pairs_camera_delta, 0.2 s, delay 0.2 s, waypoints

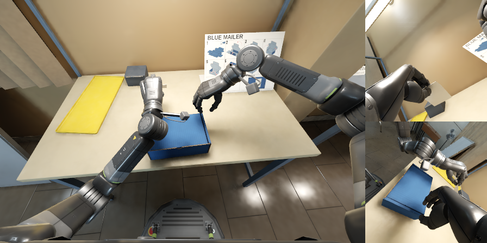R 93 -48 543, 0 60 80, -100 4 -2, 26, tips 15 26 124, 21 68 125, 4 68 125, -13 68 121, -27 70 109. L -100 -150 569, -10 -36 93, 6 93 37, 0, tips 15 -40 124, 21 -52 125, 4 -53 124, -12 -50 121, -28 -50 109. Base. Head 0 49. Camera 1337, 0 -60 -80

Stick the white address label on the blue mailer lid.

R: position x=+0 y=+0 z=+0 rotation rx=+0.2 ry=-0.2 rz=+0.2 grip=+1 thumb thumb_x=+0 thumb_y=-1 thumb_z=+0 little little_x=+0 little_y=+0 little_z=+0 | L: position x=+72 y=+77 z=-60 rotation rx=+1.5 ry=-0.9 rz=-0.5 thumb thumb_x=+1 thumb_y=-6 thumb_z=-2 index index_x=+0 index_y=+4 index_z=-2 middle middle_x=+0 middle_y=+1 middle_z=-1 ring ring_x=+0 ring_y=+1 ring_z=+0 little little_x=+0 little_y=-1 little_z=+0 | base forward=-1 left=+0 turn_left=+0.0
